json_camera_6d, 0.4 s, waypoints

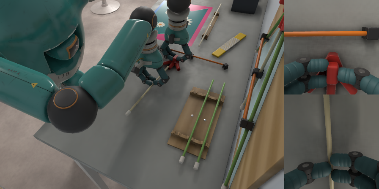R 41 -37 698, 16 68 71, -81 -33 50, 0, tips 0 -9 129, 12 6 130, -12 6 130. L 131 -139 787, 8 63 77, 82 40 -41, 8, tips 0 14 129, 12 -11 130, -12 -11 130. Base. Camera 535, -9 -64 -76
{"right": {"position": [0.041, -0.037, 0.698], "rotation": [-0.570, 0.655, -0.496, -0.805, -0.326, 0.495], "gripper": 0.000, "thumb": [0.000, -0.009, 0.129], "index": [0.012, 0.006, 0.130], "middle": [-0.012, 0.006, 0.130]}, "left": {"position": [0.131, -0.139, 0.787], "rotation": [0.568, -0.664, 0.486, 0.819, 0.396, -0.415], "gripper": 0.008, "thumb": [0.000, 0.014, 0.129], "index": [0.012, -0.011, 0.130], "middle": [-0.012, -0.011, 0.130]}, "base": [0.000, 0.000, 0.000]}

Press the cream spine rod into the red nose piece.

{"right": {"position": [0.041, -0.027, 0.712], "rotation": [-0.569, 0.661, -0.490, -0.804, -0.323, 0.499], "gripper": 0.000, "thumb": [0.000, 0.010, 0.114], "index": [0.012, -0.011, 0.118], "middle": [-0.012, -0.011, 0.118]}, "left": {"position": [0.131, -0.138, 0.788], "rotation": [0.567, -0.664, 0.486, 0.819, 0.396, -0.415], "gripper": 0.000, "thumb": [0.000, -0.005, 0.116], "index": [0.012, 0.006, 0.119], "middle": [-0.012, 0.006, 0.119]}, "base": [0.000, 0.000, 0.000]}
